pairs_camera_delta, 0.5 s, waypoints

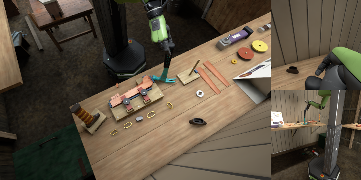R 150 -187 639, 52 45 73, -17 89 -42, 36, tips 15 12 124, 15 82 125, 6 44 74, -10 41 66. Base. Camera 1623, -1 -43 -90

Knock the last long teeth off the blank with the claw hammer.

position x=+0 y=+1 z=+2 rotation rx=+0.1 ry=+0.1 rz=-0.1 grip=-8 thumb thumb_x=+0 thumb_y=+5 thumb_z=+0 index index_x=+0 index_y=-6 index_z=+0 middle middle_x=+0 middle_y=+1 middle_z=+0 ring ring_x=+0 ring_y=+0 ring_z=+0 | base forward=+0 left=+0 turn_left=+0.0
